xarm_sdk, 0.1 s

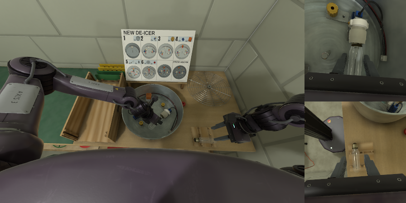R 275 -290 156, 0 38 -93, 100 0 0, 43. L 376 -23 41, 7 -45 -89, -67 -68 28, 41. Base. Camera 123 2 686, 51 2 -86, 3 -100 0
right.set_servo_cartesian([274.8, -290.4, 155.9, -180.0, -22.0, 90.1])
right.set_gripper_position(330)
left.set_servo_cartesian([376.4, -23.1, 41.5, 162.3, -20.5, -38.3])
left.set_gripper_position(315)
base.move(0.0, 0.0, 0.0)

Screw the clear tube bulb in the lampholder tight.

right.set_servo_cartesian([274.3, -292.1, 155.5, -179.9, -22.0, 90.0])
left.set_servo_cartesian([377.7, -24.2, 42.8, 141.8, -17.4, -31.5])
base.move(-0.1, -0.1, 0.0)
